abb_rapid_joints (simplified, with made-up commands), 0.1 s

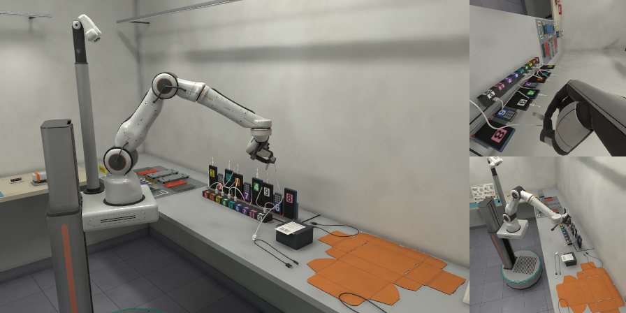R joints 19 28 92 -96 -81 27, 726 -17 1088, 70 21 -68, -34 94 -6, 0, tips 24 56 155, 27 75 157, 9 64 89, -14 61 80, -31 59 73. Torso joints 577. Base. Camera -27 -1579 1538, 34 91 -24, 94 -35 -1
MoveAbsJ [19.4,27.8,92.3,-96.1,-80.6,27.1], v10, fine, tool0;
g_MoveTo 0.0;
Set_thumb [24.1,56.3,154.7];
Set_index [26.9,74.5,157.1];
Set_middle [9.4,64.0,89.2];
Set_ring [-14.1,61.2,79.6];
Set_little [-30.8,59.0,72.6];
Set_torso [577.5];
Set_base [0.0,0.0,0.0];

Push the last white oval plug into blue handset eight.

MoveAbsJ [14.8,32.9,89.8,-96.3,-70.6,17.2], v400, fine, tool0;
Set_thumb [25.2,64.6,150.5];
Set_index [28.4,66.2,152.1];
Set_middle [9.4,63.4,89.5];
Set_ring [-14.5,60.9,79.5];
Set_little [-30.1,58.7,73.2];
